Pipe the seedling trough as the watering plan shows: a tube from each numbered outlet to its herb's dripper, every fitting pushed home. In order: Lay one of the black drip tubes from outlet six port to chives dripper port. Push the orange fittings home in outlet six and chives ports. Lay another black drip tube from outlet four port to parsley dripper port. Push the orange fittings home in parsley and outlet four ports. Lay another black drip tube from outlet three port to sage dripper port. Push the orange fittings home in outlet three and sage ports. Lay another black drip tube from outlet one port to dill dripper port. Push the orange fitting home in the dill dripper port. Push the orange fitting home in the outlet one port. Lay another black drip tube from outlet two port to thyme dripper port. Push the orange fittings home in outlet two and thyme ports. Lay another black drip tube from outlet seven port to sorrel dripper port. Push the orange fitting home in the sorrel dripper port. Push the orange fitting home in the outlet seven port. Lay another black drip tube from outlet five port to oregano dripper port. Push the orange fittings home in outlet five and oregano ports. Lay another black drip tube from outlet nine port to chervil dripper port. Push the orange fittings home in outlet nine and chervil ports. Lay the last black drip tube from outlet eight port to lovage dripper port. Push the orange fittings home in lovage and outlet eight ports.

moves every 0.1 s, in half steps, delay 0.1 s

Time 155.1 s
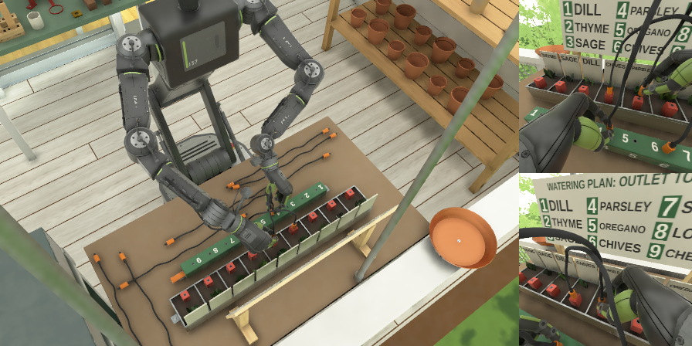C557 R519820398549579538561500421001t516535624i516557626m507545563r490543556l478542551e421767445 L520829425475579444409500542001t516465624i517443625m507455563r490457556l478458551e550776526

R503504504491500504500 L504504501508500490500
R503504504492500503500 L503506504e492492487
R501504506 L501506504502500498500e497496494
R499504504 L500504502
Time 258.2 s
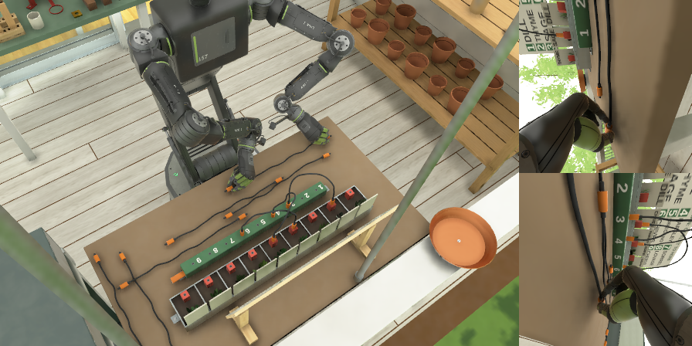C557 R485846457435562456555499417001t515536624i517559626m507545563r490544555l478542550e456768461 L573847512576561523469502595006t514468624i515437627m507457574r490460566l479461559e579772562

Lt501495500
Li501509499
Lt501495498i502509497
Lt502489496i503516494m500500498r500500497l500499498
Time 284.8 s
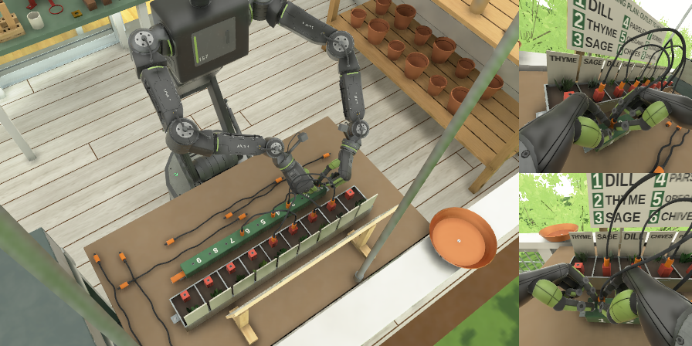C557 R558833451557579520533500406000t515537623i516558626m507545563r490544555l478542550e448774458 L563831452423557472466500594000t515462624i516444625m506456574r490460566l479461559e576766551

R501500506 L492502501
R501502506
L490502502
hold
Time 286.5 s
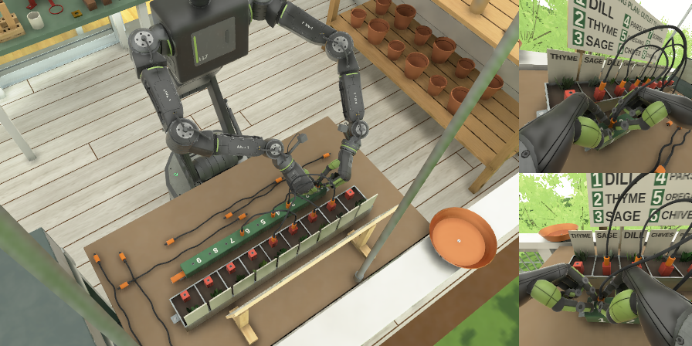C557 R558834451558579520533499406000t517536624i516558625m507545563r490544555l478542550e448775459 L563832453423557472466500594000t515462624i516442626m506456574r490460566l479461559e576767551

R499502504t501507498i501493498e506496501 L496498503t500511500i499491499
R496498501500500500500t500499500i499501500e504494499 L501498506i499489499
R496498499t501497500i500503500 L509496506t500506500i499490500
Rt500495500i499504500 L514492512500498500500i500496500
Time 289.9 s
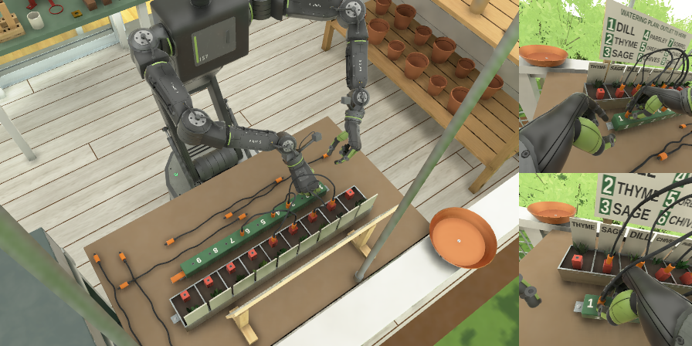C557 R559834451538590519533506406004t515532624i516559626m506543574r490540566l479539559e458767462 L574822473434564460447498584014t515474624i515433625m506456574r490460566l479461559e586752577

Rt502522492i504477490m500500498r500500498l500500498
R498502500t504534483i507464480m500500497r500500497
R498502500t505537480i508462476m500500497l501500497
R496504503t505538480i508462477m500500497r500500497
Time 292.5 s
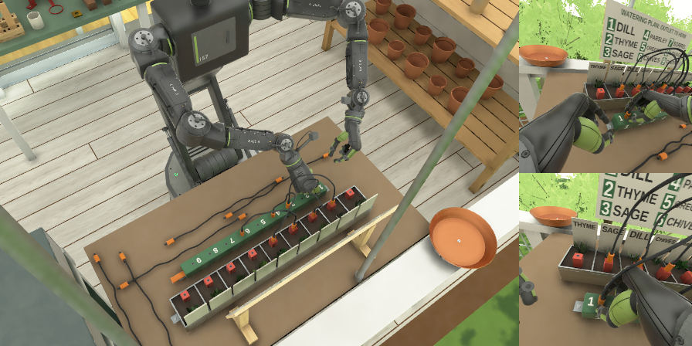C557 R558837451541590514533499406012t516528624i515566626m507544566r490541559l478540553e456769461 L574822473434564460447498584009t515470624i515436625m507456574r490460566l478461560e586752577

R483490495i500499500m500500503r500499505l501499504 Le500494488
Rt500501500m500500502r500500504l501499504
Rr500500502l500500502e500502502 Le496482480
Rm500500502r500500502l500500502
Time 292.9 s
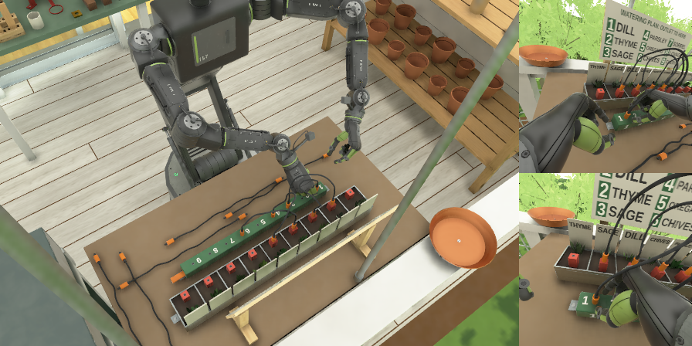C557 R555836450541590514533499406013t515527624i515567626m507543570r490540564l479539558e454768460 L574822473434564460447498584012t515472624i515435625m507456574r490460566l478461560e586751576

Rm500500502l500500501e500502502 L498496500500500500500e496480476
Rm500500502 L496498501e495478470
Rm499500502 Le493474473
R488488502m499500502
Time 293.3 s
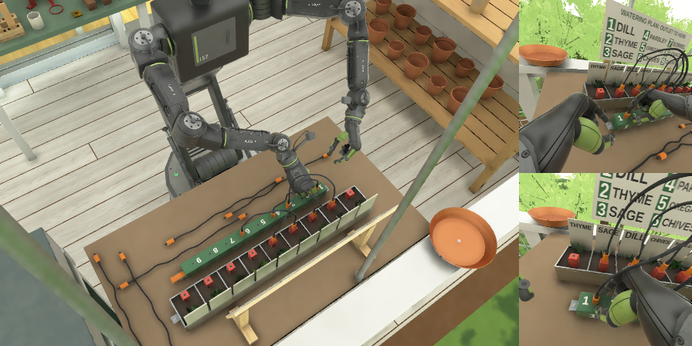C557 R556835450541590514533499406012t515528624i515566626m507543572r490540566l479539560e454768460 L574822473434564460447498585012t515472625i515435625m507456574r490460566l478461560e585746572

R465458506 L496496503503500495500
R443430512498500502500e451454466 L495496505506500491500
R435418522e451444468 L492494503506500489500
R436418528499498504500e453446474 L493498505508500488500
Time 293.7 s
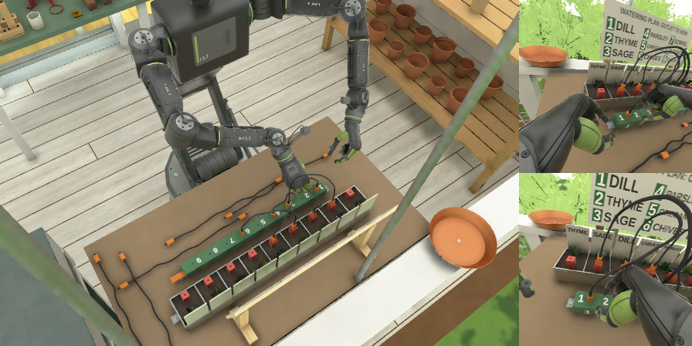C557 R547825452541590513533499406012t515528624i515566626m506543574r490540566l479539560e445759454 L574822473437568462446497584012t515472625i515435625m507456574r490460566l478461560e584742571

R436422530499498506500e456446480 L495498505508500486500
R434430526497498507500e456448484 L495500505509500484500
R433448512494498511500 L494498509513500481500
R436468497493498518500 L493498507514500477500
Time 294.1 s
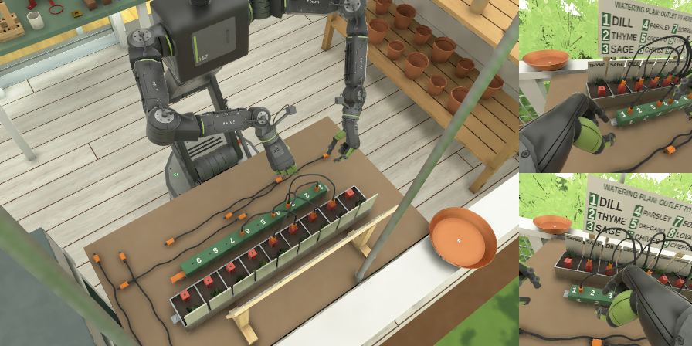C557 R533809457537592511534498406012t515528624i515566626m506543574r490540566l479539560e434749450 L574823475445577467446498584012t515472625i515435625m507456574r490460566l478461560e584738570

R450488491495498517500 L496496503511500480500
R464498490494498513500 L496496503507500484500
R470502489494498511500 L495500507508500488500e498498500
R472502491496498509500e487490498 L493500507510500488500
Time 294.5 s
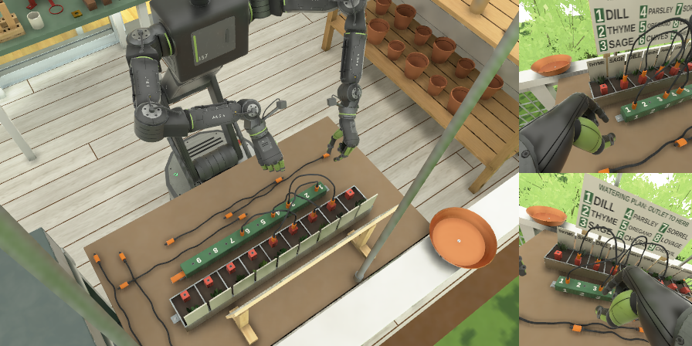C557 R524808456527596507535497407012t515528624i515566626m506543574r490540566l479539560e431746449 L574823476455585472446499584012t515472625i515435625m507456574r490460566l478461560e583735569

R467502488494498511500e486484499 L492500510512500486500e504512509
R451502478491496518500e481482497 L491496508514502477500e504516511
R436510473488496525500e475488496 L492502512517500472500e503516504
R430510472488496525500e471486497 L490498510519500470500e501512494
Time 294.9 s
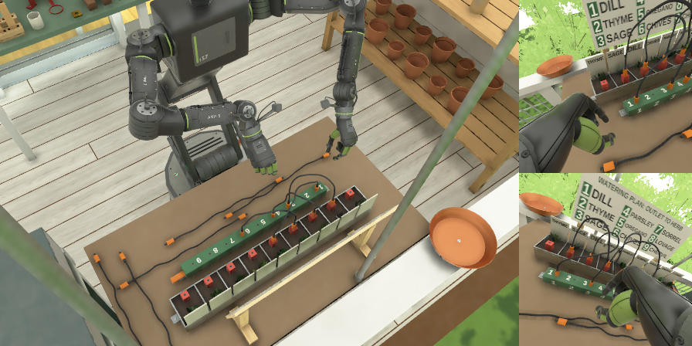C557 R516809452517598503538496407012t515528624i515566626m506543574r490540566l479539560e427743449 L574824478466592481446498584012t515472625i515435625m507456574r490460566l478461560e584738572

R429512470488496525500e471484499 L490502510519500468500e499512486
R433514469486496525500 L492502510519500468500e496506476
R438516471486496525500 L492502510519500470500e495508472
R451518474486496525500 L492500510519500470500e492508465
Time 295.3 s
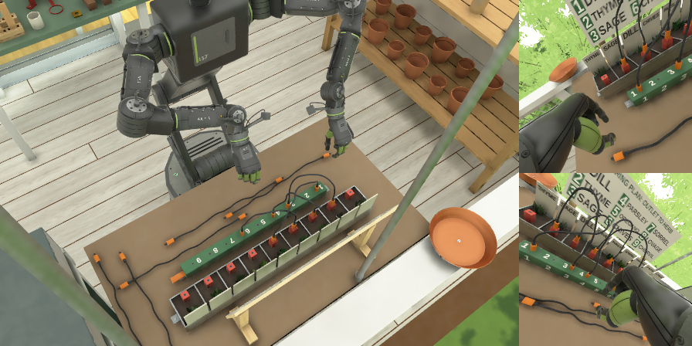C557 R499812444496600492542494409012t515528624i515566626m506543574r490540566l479539560e419739448 L573825481492600496445499583012t515472625i515435625m507456574r490460566l478461560e584740568

R463520478487498527500 L492502512521500470500e491510463
R477518484487496527500 L490504512521500470500e488510457
R485516486487496527500 L492504512519500468500e485506454
R487518486487496527500 L492506512519500468500e486514456
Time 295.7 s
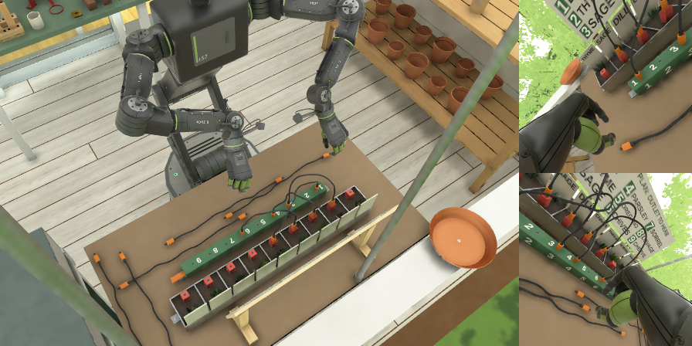C557 R491817439477596482546494411012t515528624i515566626m506543574r490540566l479539560e424739449 L572826484515598511444499583012t515472625i515435625m507456574r490460566l478461560e581742560

R488518488485496527500 L492502510519500470500e483514454
R488520488485496527500 L490504512519500470500e479508451
R490520488487496527500 L492506512519500470500
R489520486487496527500 L492506512521500470500
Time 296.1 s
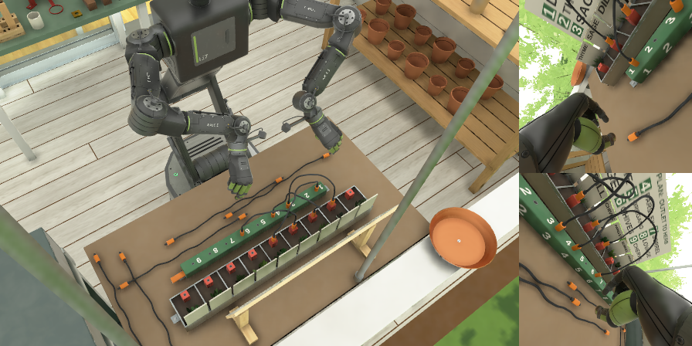C557 R488821435458586471550495414012t515528624i515566626m506543574r490540566l479539560e433740450 L571827487537590524444501583012t515472625i515435625m507456574r490460566l478461560e577744550

R489520486485496527500 L492506512521500470500e473522450
R489524486487496527500 L492508512519500470500e474536456
R490524488487496527500 L494508509519500468500
R490524490487496527500e532536508 L494512511519500470500
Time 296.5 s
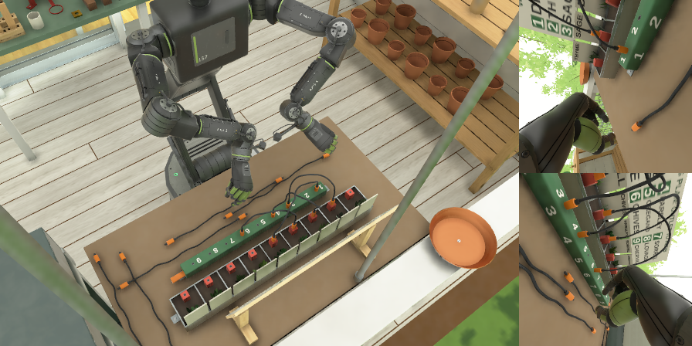C557 R485825432445574462553497415012t515528624i515566626m506543574r490540566l479539560e440743452 L571828489554577535444501583012t515472625i515435625m507456574r490460566l478461560e573748542

R492530491487496521500e523546506 L494518509516500475500
R493546493492498512500 L495536507509500484500
R493550497 L498546509
R498528500500498500500 L499526506500500500500
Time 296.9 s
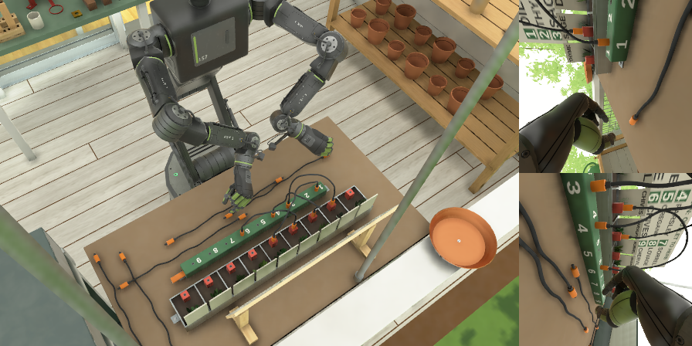C557 R483834429435561455555498417012t515528624i515566626m506543574r490540566l479539560e446754454 L570834491567561543445502583012t515472625i515435625m507456574r490460566l478461560e566756534

hold
hold
hold
L498498500
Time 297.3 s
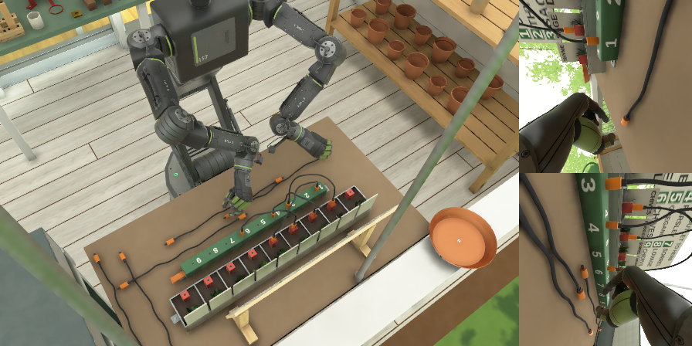C557 R483837429435561455556498417012t515528624i515566626m506543574r490540566l479539560e445755454 L571836492566561543444502583012t515472625i515435625m507456574r490460566l478461560e566757534

R500498500
L500500502
R500498502
hold
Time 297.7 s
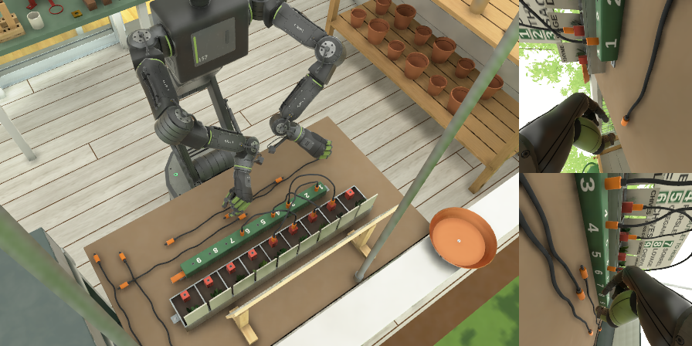C557 R483837429435562455556498417012t515528624i515566626m506543574r490540566l479539560e445755454 L571837492566561543444502583012t515472625i515435625m507456574r490460566l478461560e566757534

hold
R505516505t500502500i500498500e503528504 L498516498500508500500
R510534508500498500500t500504499i500495499e503546506 L495532497500516500500e501526506
R510540508t500501500i500499500e506546509 L495532497500516500500e503532508
R507532507i499500500e503540508 L498524500500510500500e501530508
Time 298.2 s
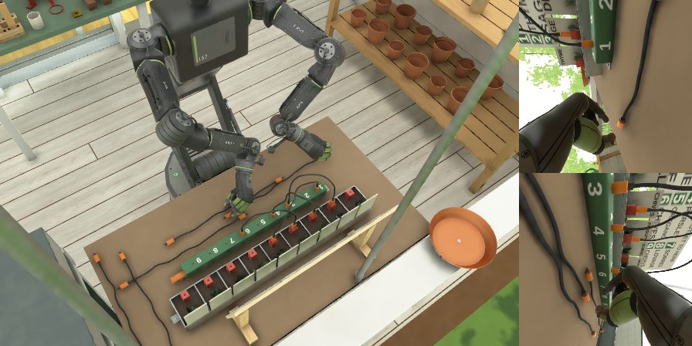C557 R485842430436562455557499418008t515530624i516563625m506543574r490540566l479539560e446762455 L570841491569561538451501587012t515472625i515435625m507456574r490460566l478461560e566761535

R503522506e497532505 L500516500e501524508
R498516502e494526503 L500514500e501522508
R498514500 L498512502e501522508
R498512500 L498510502e501520508
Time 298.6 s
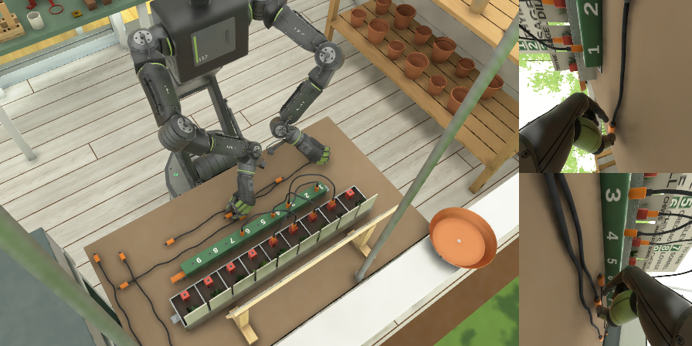C557 R486846431436562455557499418010t515529624i515564626m506543574r490540566l479539560e446767455 L570845490570561536453501588012t515472625i515435625m507456574r490460566l478461560e566765536

R498506502
L500500502
R498502502500498500500i500499500 L500500502
hold
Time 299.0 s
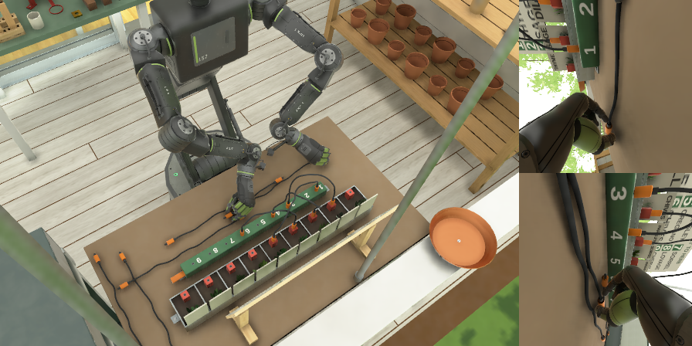C557 R486848430436562454557498418010t515529624i515565626m506543574r490540566l479539560e446768456 L570847490570561536453502588012t514472624i515435625m507456574r490460566l478461560e566767537

hold
Lt502500500
Li500499501
hold
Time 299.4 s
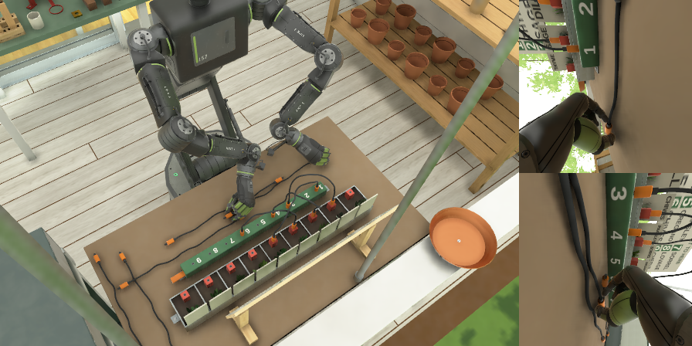C557 R486848430436562454557497418009t515529624i515564626m506543574r490540566l479539560e446768456 L570847490570561536453502588012t514472624i515435625m507456574r490460566l478461560e566767537

R500498502 L500498502
Lt502500500
R500502502i500500499 L500502500t502500500
R500504502
hold
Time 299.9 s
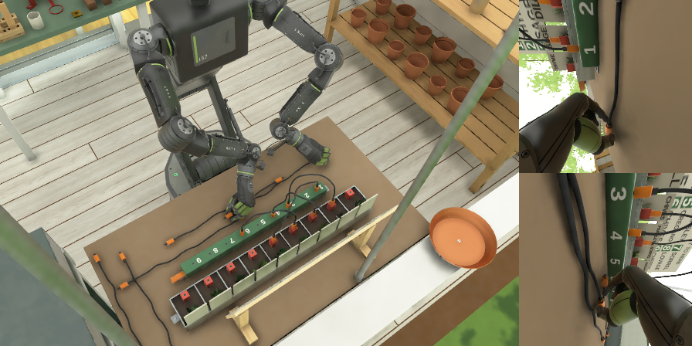C557 R486848430436562454557498418009t515529624i515564625m506543574r490540566l479539560e446768456 L570847490570561536453502588012t514473624i515435626m507456574r490460566l478461560e566767537

hold
hold
Lt503499500i500499500
Ri500500501
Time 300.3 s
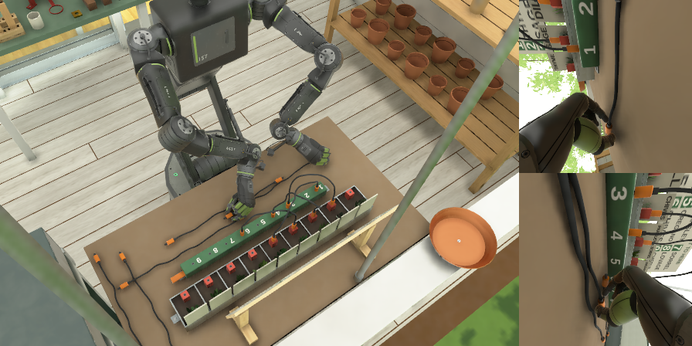C557 R486848430436562454557497418010t515529624i515564625m506543574r490540566l479539560e446768456 L570847490570561536453502588012t514473624i515434626m507456574r490460566l478461560e566767537

hold
R499502504t500505500i501497501 L500502502t502495500i501505500
R496504503i501494500 L501502504t501495500
Rt500505500i501493500 Lt501494500i501506500
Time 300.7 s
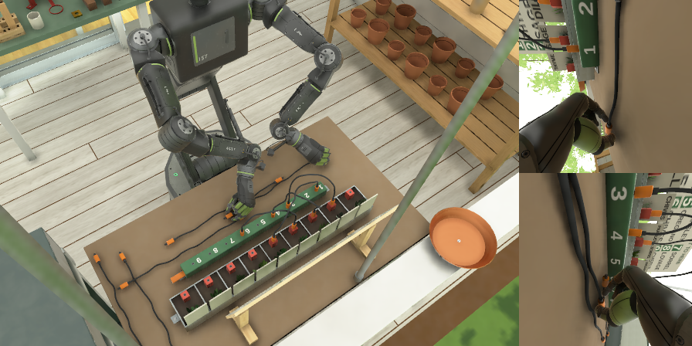C557 R486848430436562454557497418007t515531624i515564626m506543574r490540566l479539560e446768456 L570847490570561536453502588011t514472625i515435626m507456574r490460566l478461560e566767537

R496504503t500505500i501493500 Lt501495500i501508500
Rt501501500i501498500 Lt501495500i501508499
Rt501506498i501492497m500500499r500500499 Lt500495500i501509499
Rt502513495i503485494m500500497r500500497l500500497 Lt500495500i501510499
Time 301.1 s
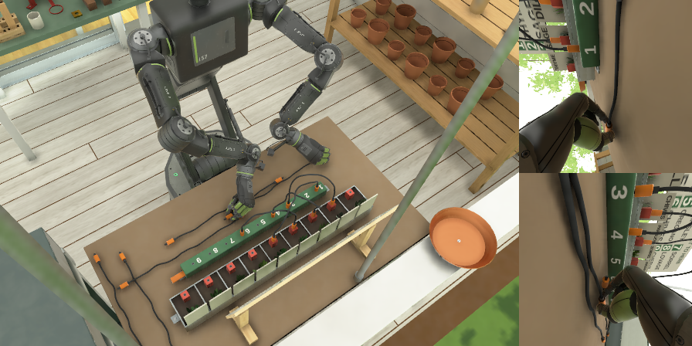C557 R486848430436562454557497418003t514534625i515560627m506543574r490540566l479539560e445768456 L571846490571561536453502588004t515467625i515439627m507456574r490460566l478461560e566767537

Rt503519493i504481492l501500497 Lt501494498i502511497l500500499
Ri503482493m500500497r500500497 Lt502487495i503517494m500500497r500500497l501500497
Rm500500497r500500497l501501498 Lt503481492i504522490
Rm501500497l501500498 Lm500500497r500500497
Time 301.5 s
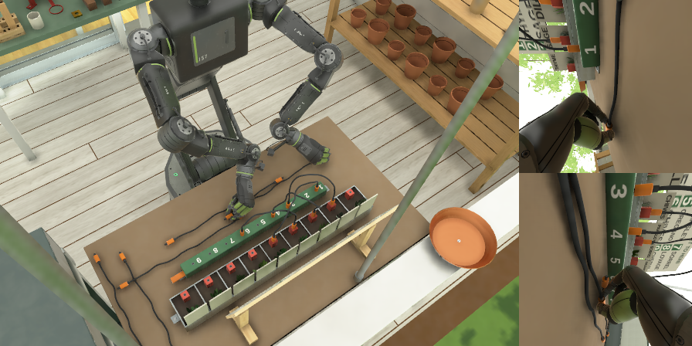C557 R485848430436562454557497418001t515535624i516558625m506543571r490540563l479539557e445768456 L571846490571561536453502588001t514465624i515441627m507456572r490460564l479461558e566767537

Rm500500497r500500497l500500498 Lt502481493i504523491m500500497r500500497l501500498
R499496504507500493500m500500497r500500497l500500498 L497496505496500509500m500500497r500500497l501500498
R501486504515500481500 L496486503490500522500m500500497r500500497l500500498
R505480503520500476500m500500497r500501497l500501498 L492486499487500531500t504482494m500500497r500500497l500500498
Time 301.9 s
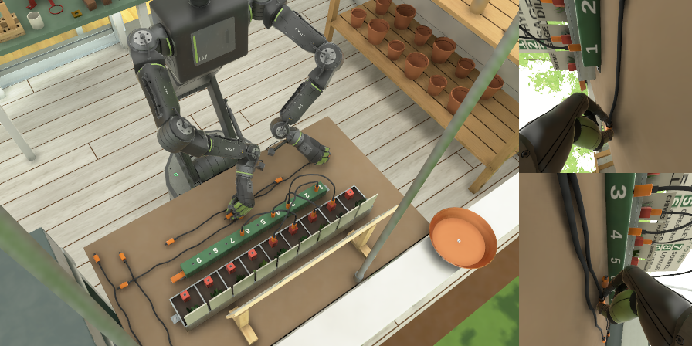C557 R485848430438564455557497418001t515535624i516558625m506544568r490540560l479540554e444768455 L571846490570563535453503588000t514464624i519442627m507456569r490460561l479461556e568766538

R505480505520500474500t502512496i502488496m500500497l500501498 L489484498485500531500
R508482509519500472500t501508498i501492498 L489482494483500530500t509485496i498517493m500500497r500499497l500499498
R508484511517500472500i501492497m500501498r499501499l500501499e459482487 L489482494483500530500t509491498i496512496m500500497l500499498e522482533
R508484509517500472500l500501499 L489484494485500529500i496511496
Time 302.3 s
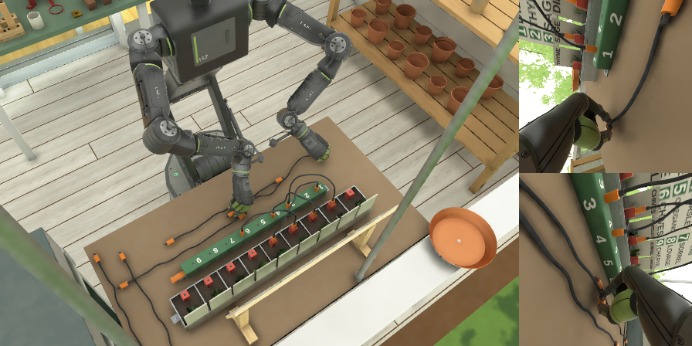C557 R488845432452581466557499418002t515535624i516558626m506544564r490541557l479541552e434764451 L569844489553580527453501588000t511464624i521444627m507456566r491460558l479460553e574762547

R510486508519500472500r500502499 L491486494485500529500i498511496m500499498r499499499l500499499
R510488508520500474500 L490488492483500528500i501511496
R510488508520500474500 L488488492483500528500t502489497r499499499l500499499
R508488509519500472500 L489488494485500529500
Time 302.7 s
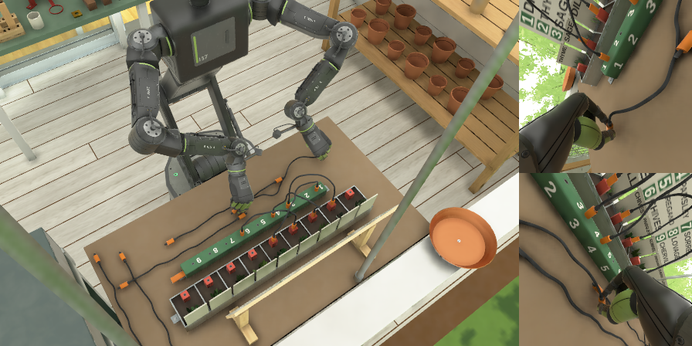C557 R491843434470593478556499417003t514534624i516558625m506545563r490542556l478542551e424761449 L566841487534593517453502588002t518466625i516442626m507455563r490459557l478459552e579760555

R508490509517500472500e459498497 L491488496485500529500
R505492507513498481500 L493490497489500520500t499488496i501510497r500499500
hold
R500498500502500498500 L498498500498500502500
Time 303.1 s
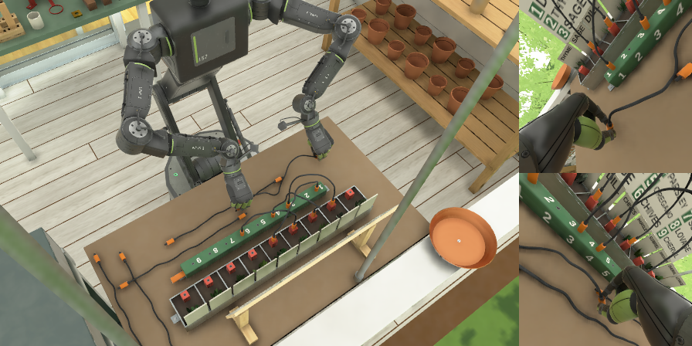C557 R493841436488599490556499417003t514534624i516558625m506545563r490543556l478542551e416761448 L563839485515599507453501588002t518466625i516442626m507455563r490458556l478458551e582759563

hold
hold
hold
hold
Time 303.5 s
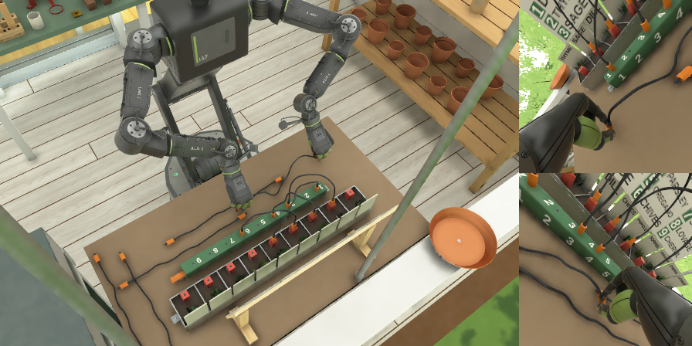C557 R493841436488599491556499417003t514534624i516558625m506545563r490543556l478542551e416761448 L563840485514599506453501588002t517465625i516442627m507455563r490458556l478458551e582759564

hold
R498498502
hold
Lt499490497i502512496
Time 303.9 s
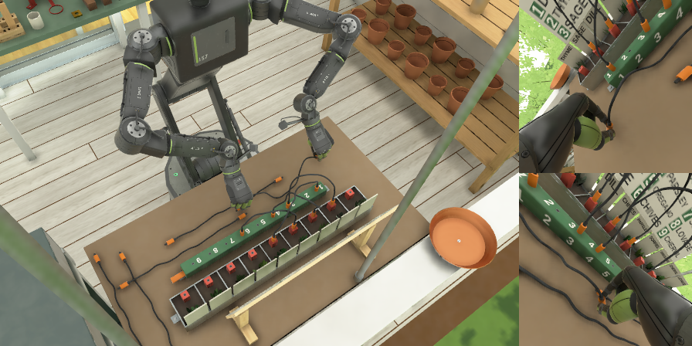C557 R493841436488599491556499417003t514534624i516558625m506545563r490543556l478542551e416761448 L563840485514599506453501588002t517465625i516442627m507455563r490458556l478458551e582759564

hold
hold
hold
hold
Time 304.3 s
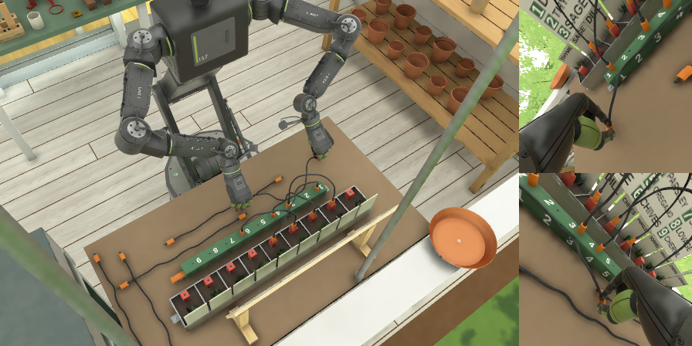C557 R493841436488599491556499417003t514534624i516558625m506545563r490543556l478542551e416761448 L563840485514599506453501588002t517466625i516442626m507455563r490458556l478458551e582759564

R506494519502508487500 L493496507494498509500
R513490538504516477500t502513496i502488496r499500500 L486494515487496519500t499485495i502515495
R516490544505520473500t502514496i502487496 L485492517486494521500t499484495i503516494e508502535
R516492544505520473500 L487492517486494521500
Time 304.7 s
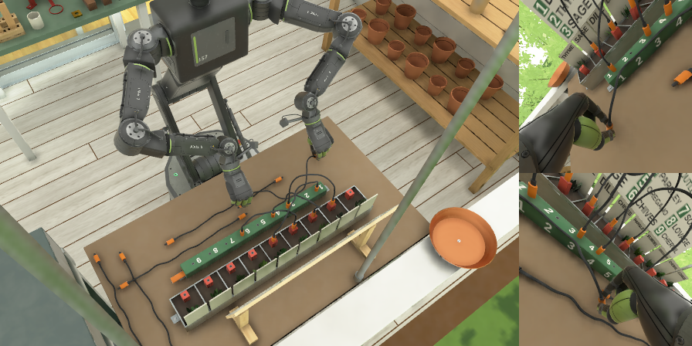C557 R496840441499600493549495413002t515535624i516558625m506545563r490543556l478542551e414764449 L561839487505600501451502587002t516466625i516442626m507455563r490458556l478458551e584760569

R516492544505520473500i502486495 L487492517486494523500i503517494
R518492543505520473500e505524505 L485494517486496523500
R518492543505520473500 L486494515486496521500t502484494i502516494
R516494544506520475500 L486494515486494523500
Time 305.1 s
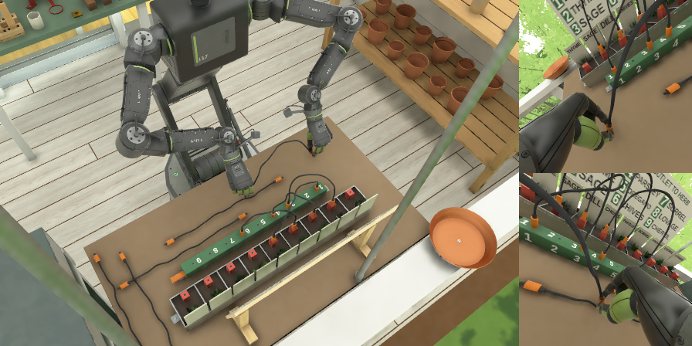C557 R500839449516599496535490407002t515535624i516558626m506545563r490543556l478542551e414769450 L558838489491599492447502585002t514466625i516443626m507455563r490458556l478458551e585761577

R517494546506518475500 L485496517488494523500
R517492546505518473500 L485494517487496521500
R516494544505520473500 L485494517486496521500
R513494540506518475500e517532513 L484496515486496521500
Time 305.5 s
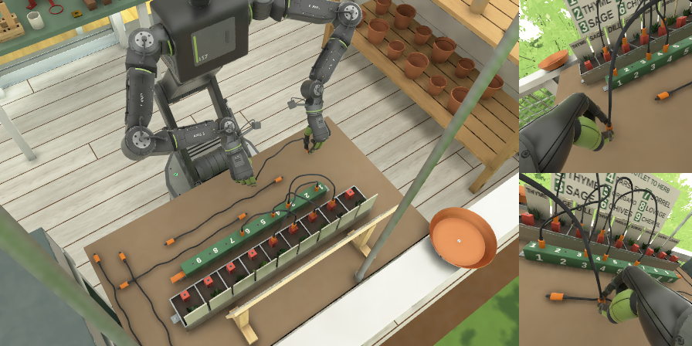C557 R505837460538593496517489402002t515535624i516558626m506545563r490543556l478542551e417779453 L554837492473594480443501582002t514466624i516443626m507455563r490458556l478458551e585764588

R509496527503510483500 L490496510492498514500
hold
hold
R496498499500500500500
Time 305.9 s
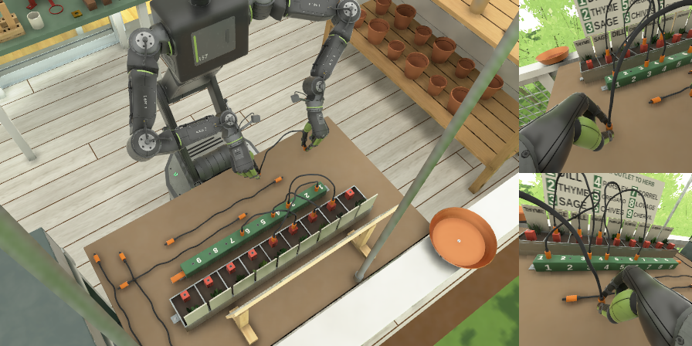C557 R508837465546589495509489401002t515535624i516558626m506545563r490543556l478542551e419781454 L552837494466590475442501582002t514466624i516443626m507455563r490458556l478458551e585764591

hold
hold
hold
hold
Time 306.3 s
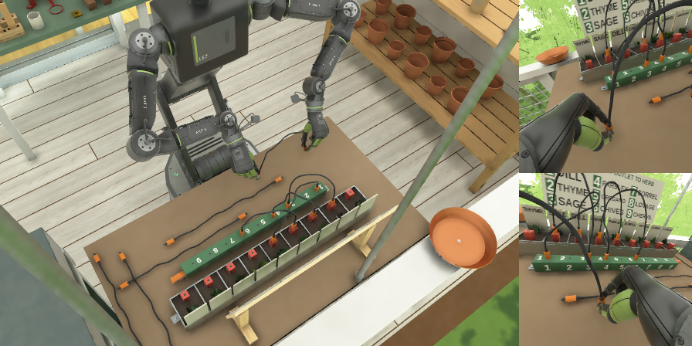C557 R507836464546589495509490401002t515535624i516558626m506545563r490543556l478542551e418781454 L552837494466591475442501582002t514466624i516443626m507455563r490458556l478458551e585764591

R504494499500502500500 L499492496498498500500
R534478496501512496500 L512466477497496505500
R567458490502522489500 L527436458493492507500
R581450489504526489500e584498513 L535420449492492510500t503482494i503517494e507460482
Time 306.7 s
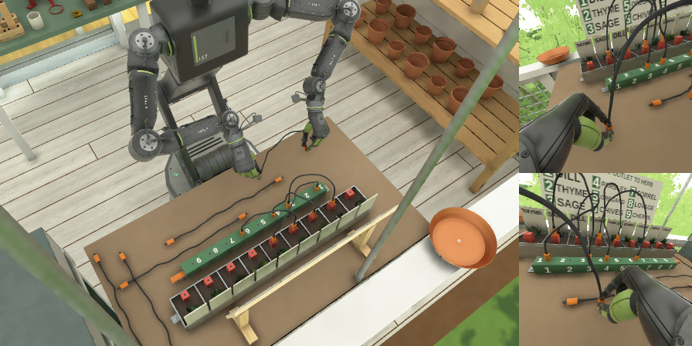C557 R513833464548587493503490401002t515535624i516558626m506545563r490543556l478542551e426782455 L554832490464589473440501580002t514466624i516443626m507455563r490458556l478458551e586762590

R581450489504528489500e586494517 L535420447492492510500t503483495i502515495e504458479
R581452485504528487500e583494521 L537424445492490510500
R575458478504526487500e576494525 L538432440492490510500t503484495i503516494
R554472474504522489500e553496521 L542452431493494507500
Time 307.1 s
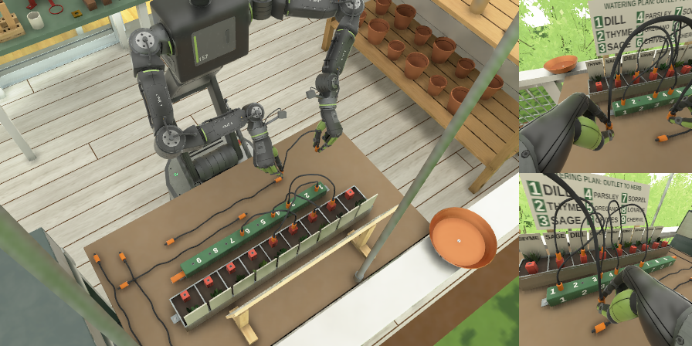C557 R529824460552584486484493402002t515535624i516558626m506545563r490543556l478542551e440781458 L561817480460585466436501576001t515465624i516442627m507455563r490458556l478458551e586755586

R532486474502518491500t502513495m500500499e533498514 L549470422495494505500
R521498470501514494500 L552486419496494503500
R518502466501512494500 L554494419496496503500t502482494i503520493
R518504466501512494500 L554496419496496503500t503479492i504523491
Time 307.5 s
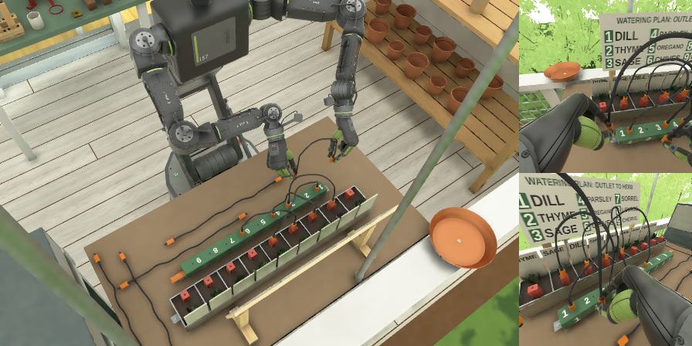C557 R540821453555581479468497405002t515535624i516558626m506545563r490543556l478542551e450781462 L573810460457581460432500573001t515465624i516442627m507455563r490458556l478458551e585751570

R519506468501512494500 L553498421496494503500t503476491i504526489
R515518471501510496500 L542512439t504473489i506528487
R512528477501506496500 L529528458498498500500t504471487i506530485
R507534482e510508510 L516540475498498500500t504470486i506532484
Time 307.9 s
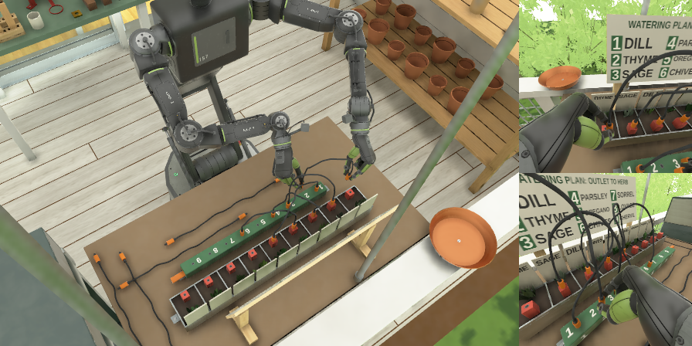C557 R544824446556579476461500408002t515535624i516558626m506545562r490543556l478542551e452782464 L583810446456579458430500572001t515464624i516442627m507455563r490458556l478458551e581754559

R504534487 L508540488i506531484
R501522494 L501524496t503473488i505528487r500499499
L498506500t502481493i503520492
Lt502485495i502516494
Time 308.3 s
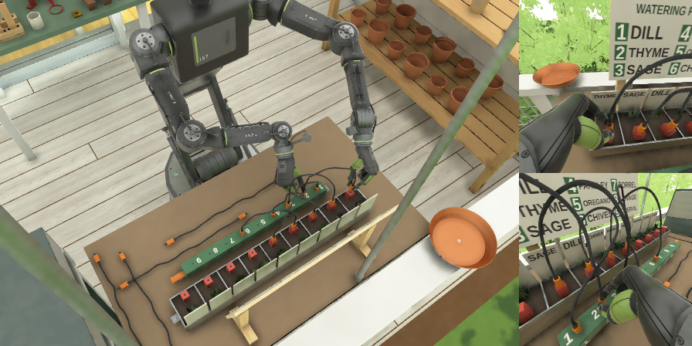C557 R546831443557579476460500408002t515535624i516558626m506545562r490543556l478542551e454784466 L586818442456579457430500571000t515464624i516443626m507455563r490457556l478458551e578761554

hold
hold
hold
hold
L494496501
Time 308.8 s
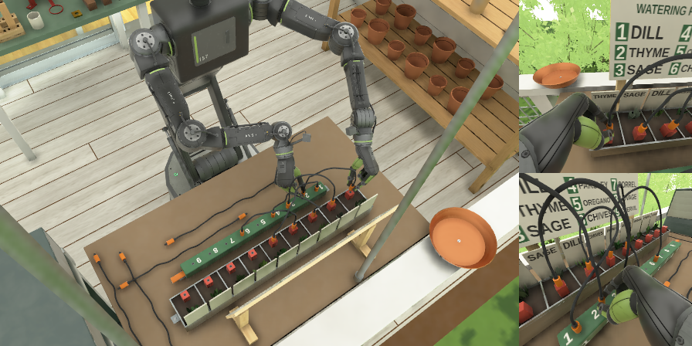C557 R545831443557579476460500408002t515535624i516558626m506545562r490543556l478542551e453784466 L586818442456579457430500571001t515465625i516442626m507455563r490457556l478458551e578760554

hold
hold
hold
R498502500496500503500 L496502503501500494500
R498508500495500505500 L498506502501500492500
